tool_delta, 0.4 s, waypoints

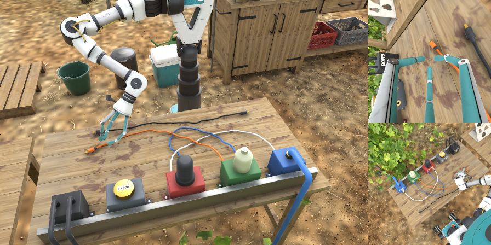R -362 883 811, -53 70 -48, 52 72 47, 29, tips 0 -21 199, 18 10 199, -18 11 200. Base. Camera 1705, -1 69 72, 100 1 0

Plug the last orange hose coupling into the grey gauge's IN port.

R531495539504513512499t500500500i499499500m500500499 B500500500
